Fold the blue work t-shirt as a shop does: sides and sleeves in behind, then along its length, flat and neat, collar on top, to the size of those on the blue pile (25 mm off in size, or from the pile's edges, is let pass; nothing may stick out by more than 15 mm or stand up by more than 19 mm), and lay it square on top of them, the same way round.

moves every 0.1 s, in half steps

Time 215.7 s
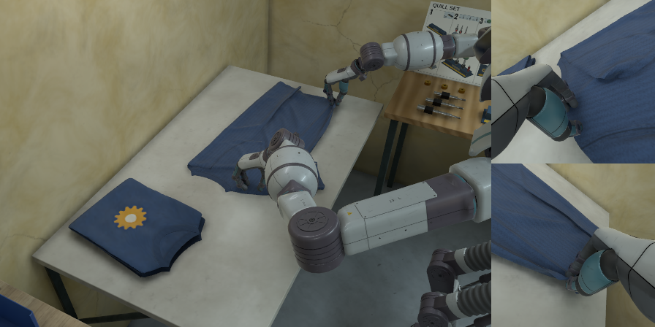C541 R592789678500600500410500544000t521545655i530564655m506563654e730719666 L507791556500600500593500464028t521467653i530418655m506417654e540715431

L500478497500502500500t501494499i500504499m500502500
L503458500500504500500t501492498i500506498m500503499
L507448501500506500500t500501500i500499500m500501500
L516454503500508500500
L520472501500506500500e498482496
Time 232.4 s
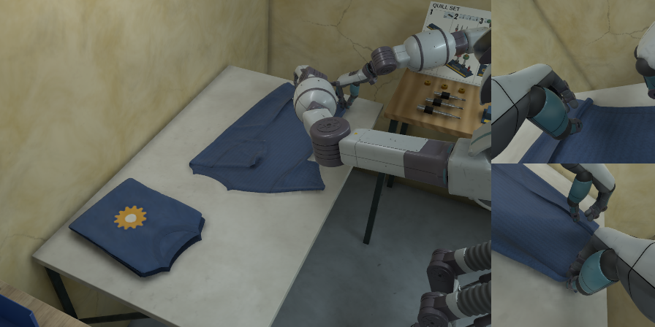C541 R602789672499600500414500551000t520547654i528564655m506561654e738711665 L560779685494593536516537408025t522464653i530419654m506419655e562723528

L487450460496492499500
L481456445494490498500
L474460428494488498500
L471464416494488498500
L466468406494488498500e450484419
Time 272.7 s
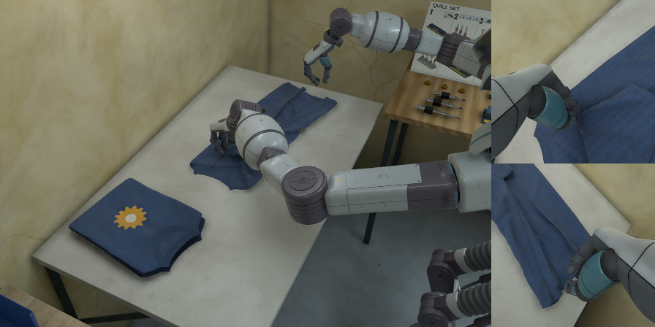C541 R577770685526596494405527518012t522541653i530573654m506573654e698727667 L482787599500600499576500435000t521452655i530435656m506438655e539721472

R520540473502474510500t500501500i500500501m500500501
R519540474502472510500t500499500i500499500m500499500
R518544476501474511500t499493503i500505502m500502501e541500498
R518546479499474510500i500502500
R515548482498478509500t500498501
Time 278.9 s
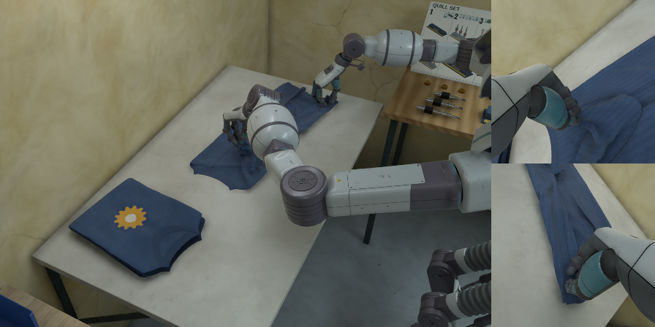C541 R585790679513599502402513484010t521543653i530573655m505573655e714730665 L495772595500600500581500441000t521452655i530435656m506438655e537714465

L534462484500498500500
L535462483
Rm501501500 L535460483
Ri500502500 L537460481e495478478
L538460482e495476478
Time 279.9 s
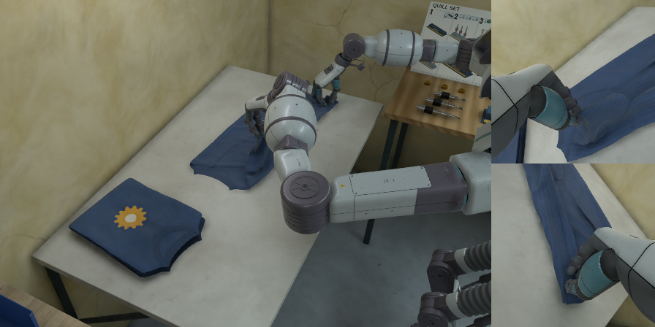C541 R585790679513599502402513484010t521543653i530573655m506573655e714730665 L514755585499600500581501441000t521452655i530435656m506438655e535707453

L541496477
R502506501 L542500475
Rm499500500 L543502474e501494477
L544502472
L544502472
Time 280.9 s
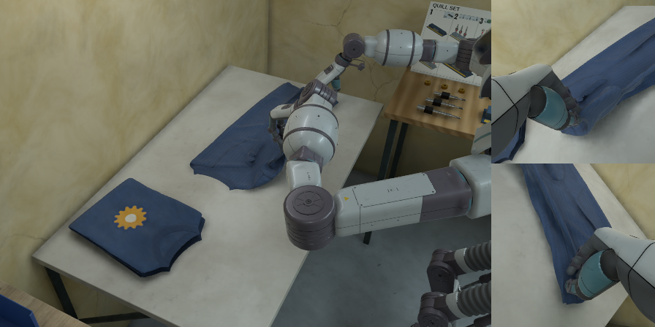C541 R585790679513599502402513484010t521543653i530573655m505573655e714730665 L533755573499600500581501442000t521452655i530435656m506438655e536709442

Ri501503500 L507502498
L500502500498500499500
L499500502
Ri500502501
Rt500501500i500503501
Rt500504499i499499500m500499500
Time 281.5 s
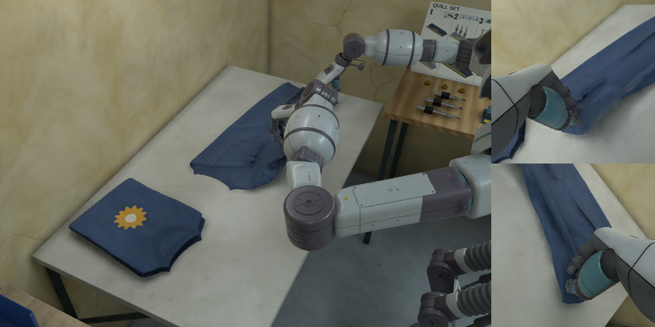C541 R586791679513599502402513484010t521543653i530574654m506574654e714730665 L534755572500600499581500441000t521452655i530435656m506438655e536709442

Rt501508498i499497499m500498499
Rt501506498
hold
Rt499500500
R502504501
hold
R502506501i500501500
Rt500499501
Ri500502501m500500501
Rt500498501
hold
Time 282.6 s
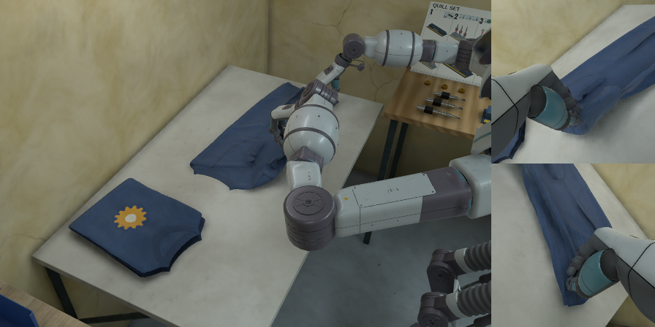C541 R585791679513599502402513484003t521548652i529570653m506571654e714731665 L534755572500600499581500441000t521452655i530435656m506438655e536709442

R502502501
R500494500t500498500i500503501m500501500
R500482500500498500500t500495500i500504501m500503500
R497464497t500494501i500505501m500504501
R494450495500498503500t500495501
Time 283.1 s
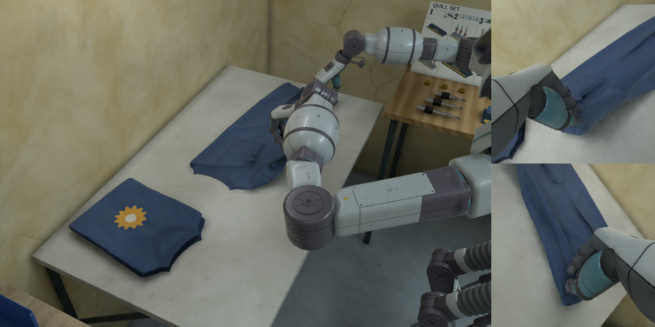C541 R585786679513599502402513484012t521542653i529575654m506574654e714730666 L534755572500600499581500441000t521452655i530435656m506438655e536709442

R488444490500494503500
R483448489499488502500
R474450484497484503500
R468456479497482503500
R461458472499480504500
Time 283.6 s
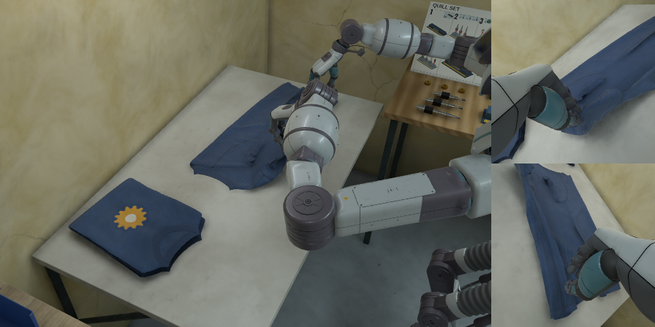C541 R579774675510599502405510472015t521541653i529576655m506575655e709729666 L534755572500600499581500441000t521452655i530435656m506438655e536709442

R455460467500480503500
R447464463499480502500
R439468457499480502500
R432474451497480503500e427510494
R430478449499482504500
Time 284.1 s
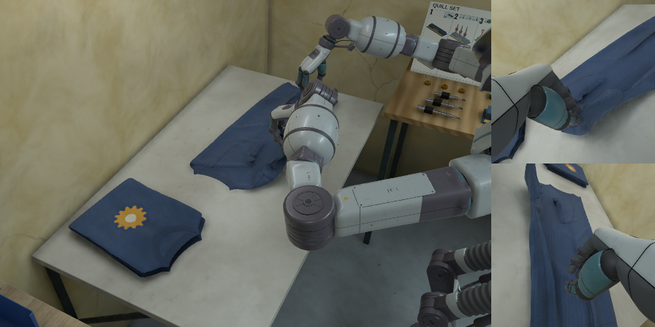C541 R565765664507600503411507456015t521541653i529576655m506575655e693732666 L534755572500600499581500441000t521452655i530435656m506438655e536709442

R435484450499484504500
R441490455500486503500
R453494466499490502500
R467498477500492500500
R483500489
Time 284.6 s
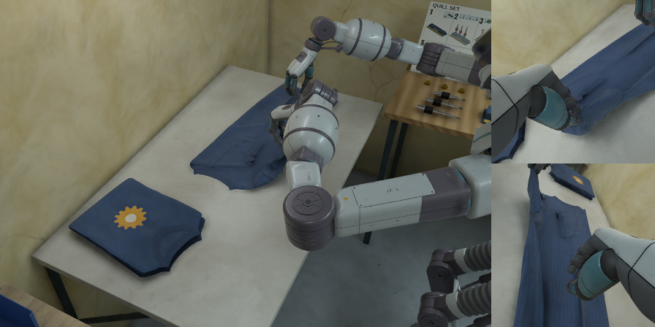C541 R552763656505600503415506447015t521541653i529576655m506575655e678734663 L534755572500600499581500441000t521452655i530435656m506438655e536709442

hold
hold
hold
hold
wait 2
R498500499i500499500
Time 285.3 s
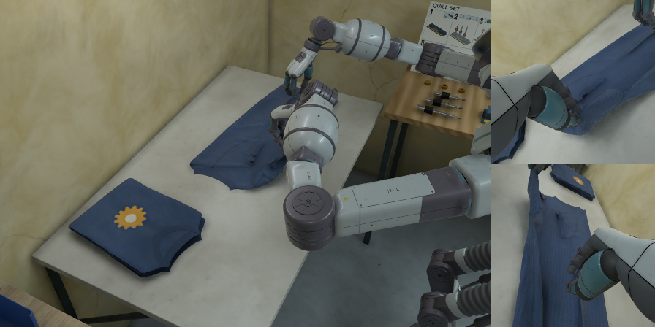C541 R552764655505600503415506447015t521541653i529576655m506575655e678734662 L534755572500600499581500441000t521452655i530435656m506438655e536709442

R490500494499498502500t500497500i500502500m500503500
R480500486499496502500t500493500i500506500m500507500
R465502476499494502500t500490500i500509500m500510500
R453502469500492500500t500489500i500511500m500511500
R441502458500488500500t500491500i500509500m500509500
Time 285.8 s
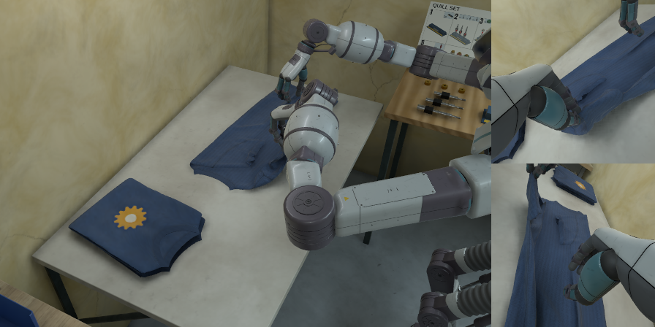C541 R545764650504600502418505443036t521530653i529586655m506587655e671735660 L534755572500600499581500441000t521452655i530435656m506438655e536709442

R435500453500486500500
R433504449499484502500 L500500500
R435504450500486503500e431496473
R438506453500486503500
R441506453500486503500
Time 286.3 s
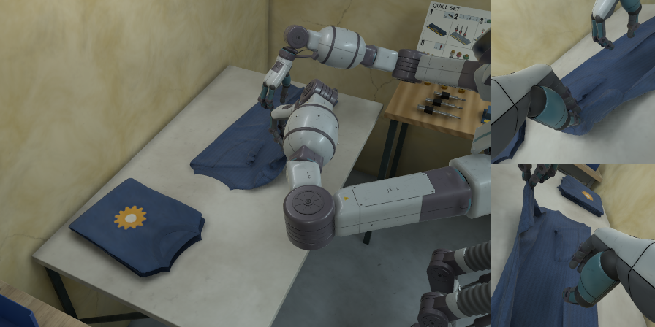C541 R528765638503600502426504433044t521526653i529590655m506590655e653735654 L534755572500600499581500441000t521452655i530435656m506438655e536708442

R443508452499486502500
R445508451499486502500
R449508452499484502500
R452512452499484502500
R455510451499486502500
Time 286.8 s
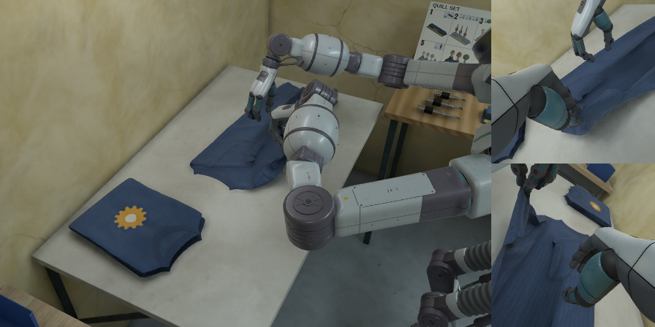C541 R515767626502600501435502424044t521526653i529590655m506590655e638735645 L534755572500600499581500441000t521452655i530435656m506438655e536709442

R456510450500486503500
R460512451500486503500
R463514451499486502500
R466516450499486502500e460494469
R467518449499488502500
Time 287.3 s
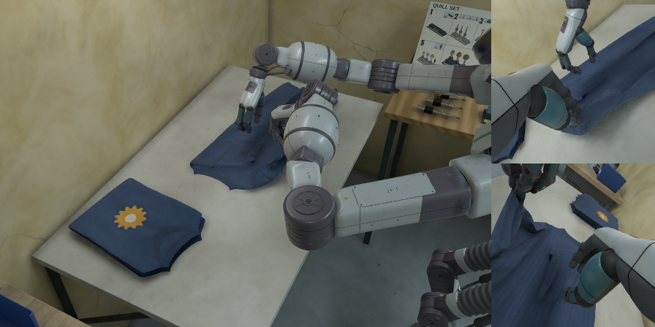C541 R506771614500600500445501416044t521526653i529590655m506590655e626735636 L534755572500600499581500441000t521452655i530435656m506438655e536709442

R468526447
R469538443
R473550446
R476556457
R486556473
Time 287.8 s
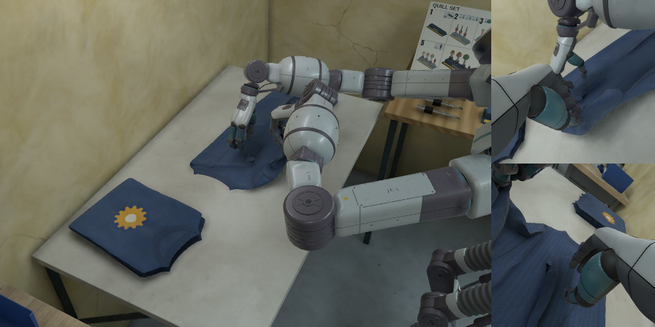C541 R499782601500600500447500415044t521526653i529590655m506590655e620738627 L534755572500600499581500441000t521452655i530435656m506438655e536709442

R497550485
R505538494
R507526498
R506514500
hold
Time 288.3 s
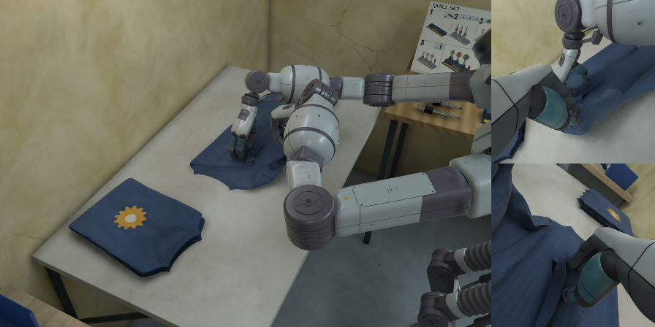C541 R500789600500600500447500415044t521526653i529590655m506590655e621742625 L534755572500600499581500441000t521452655i530435656m506438655e536709442

hold
hold
R501500498
R504500498
R507498495
R509498495
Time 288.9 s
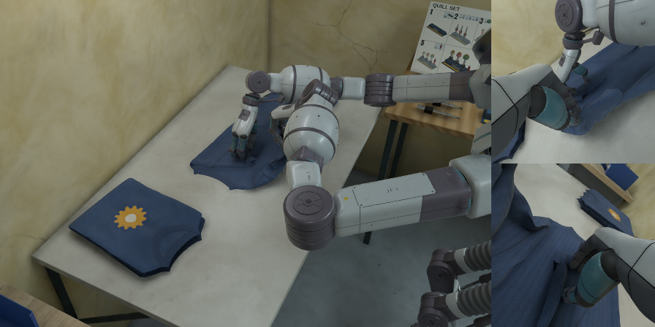C541 R500789599500600500447500415044t521526653i529590655m506590655e621743626 L534755572500600499581500441000t521452655i530435656m506438655e536709442

R512496492
R515498492
R516498490500498500500
R518500491
R518500491e515502513
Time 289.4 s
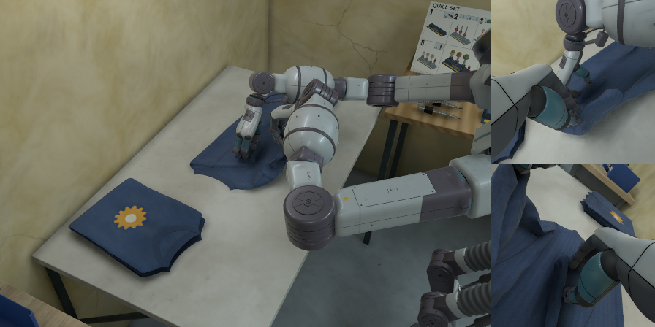C541 R504788597500600500447500415044t521526653i529590655m506590655e624745628 L534755572500600499581500441000t521452655i530435656m506438655e536709442

R518500491
R516500490
R516502490
R515500492
R515500492
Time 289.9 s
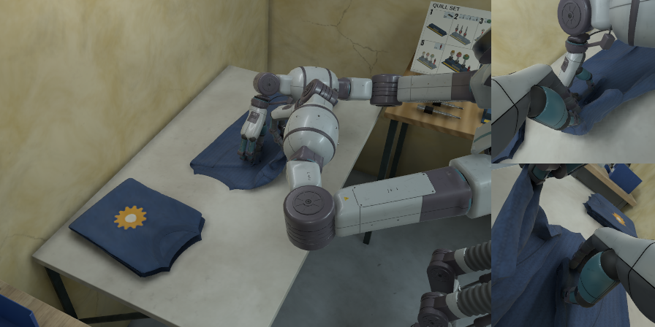C541 R508788595500600500447500415044t521526653i529590655m506590655e628746630 L534755572500600499581500441000t521452655i530435656m506438655e536709442

R516500490
R516500490
R516500490
R518500491
R515500492
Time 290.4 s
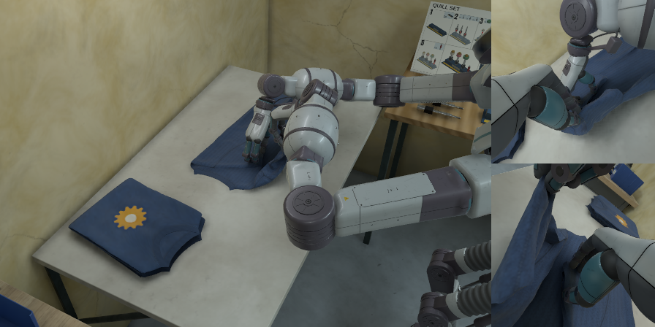C541 R512788592500600500447500415044t521526653i529590655m506590655e632748632 L534755572500600499581500441000t521452655i530435656m506438655e536708442

R512500495
R508500494
R507500495
hold
hold
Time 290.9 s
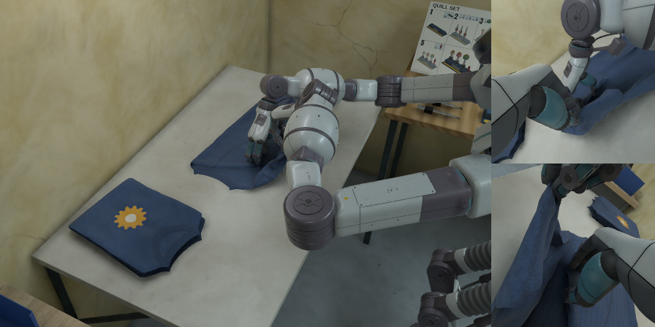C541 R514788591500600500447500415044t521526653i529590655m506590655e633749633 L534755572500600499581500441000t521452655i530435656m506438655e536708442

hold
R499490502t501498500i500502500m500502500
R497478503t501494500i500506500m500505500
R498462506t500491500i500509500m500508500
R497454510t500489500i500510500m500510500
R495448522t500489500i500510500m500510500
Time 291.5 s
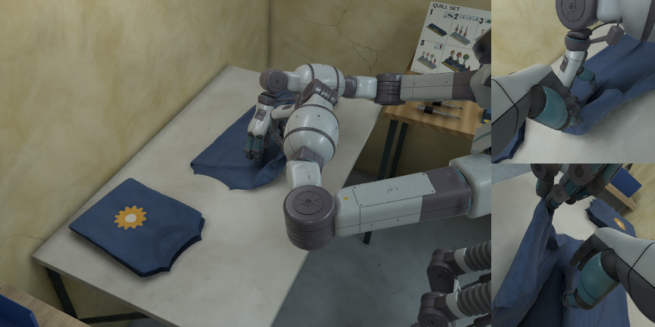C541 R514782592500600500447500415060t521518654i529598655m506598655e632746634 L534755572500600499581500441000t521452655i530435656m506438655e536708442

R493448533
R494450550
R495452561e498462522
R498458574
R500464578
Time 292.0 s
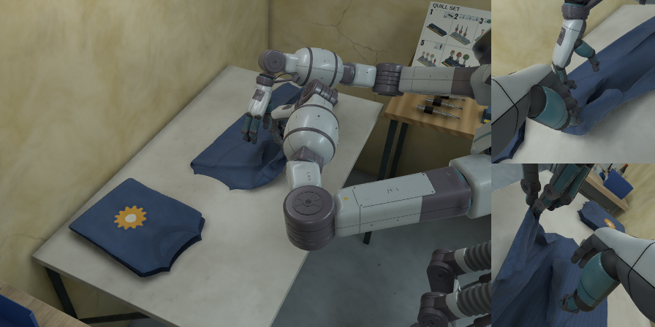C541 R512770605500600500447500415074t521511654i530605655m506605655e631738638 L534755572500600499581500441000t521452655i530435656m506438655e536709442

R505476578
R507484576
R512494573501506498500
R513496568504510498500
R514500567504512498500
